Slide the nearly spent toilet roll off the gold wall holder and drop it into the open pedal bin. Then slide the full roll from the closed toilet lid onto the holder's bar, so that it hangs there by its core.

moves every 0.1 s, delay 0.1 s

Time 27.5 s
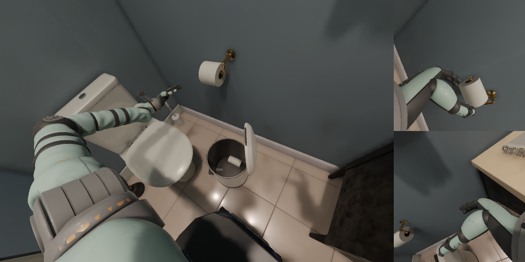C554 R571560272443534575580544541081t513490603i518589604m503590605e613558169 L447595375598485515507457410060t513497605i518425606m503424606e384546295

hold
hold
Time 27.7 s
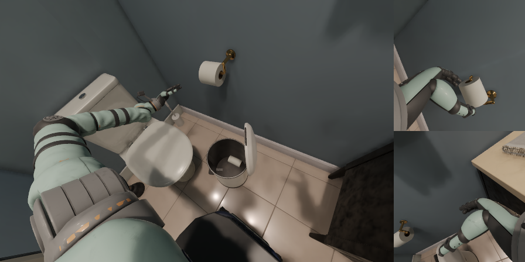C554 R571560272443534575580544541081t513490603i518589604m503590605e613558169 L447595375598485515508457410060t513497605i518425606m503424606e384546295

hold
hold
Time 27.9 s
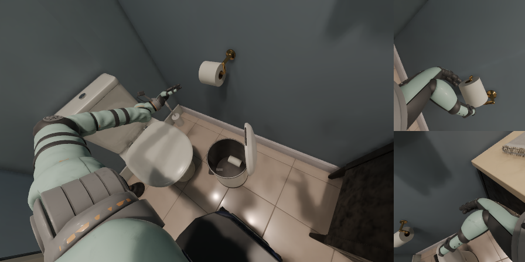C554 R571560272443534575580544541081t513490603i518589604m503590605e613558169 L447595375598485515508457410060t513497605i518425606m503424606e384546296

hold
hold
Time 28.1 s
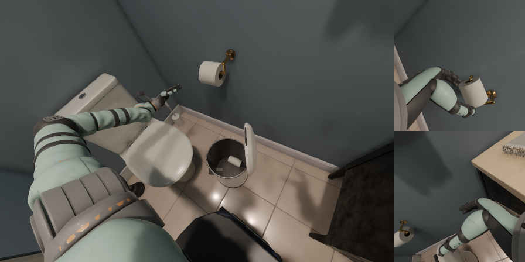C554 R572560272443534575580544541081t513490603i518589604m503590605e613558169 L447595375598485515508457410060t513497605i518425606m503424606e384546296

done
